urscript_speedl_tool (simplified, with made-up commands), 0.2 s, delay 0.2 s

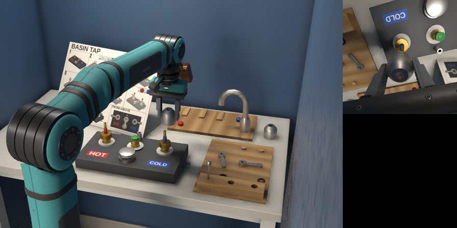R -12 664 1225, -1 100 0, -96 -1 28, 46. Camera 837, 0 47 88, 100 0 0

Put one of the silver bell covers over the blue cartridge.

speedl(in_tool([-0.002, -0.003, 0.005, 0.00, 0.00, 0.00]), a=5)
rq_move(171)
